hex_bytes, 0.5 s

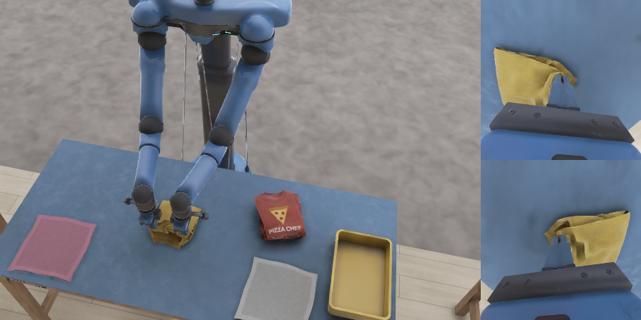R -327 1618 1008, 5 100 4, 20 -5 98, 3. L -200 1618 978, -2 100 6, -21 5 -98, 3. Base. Camera 1691, 1 77 64, 100 -1 0

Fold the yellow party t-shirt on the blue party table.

8027FD89E800800800FEC80A8038AA800800800FF8800800800
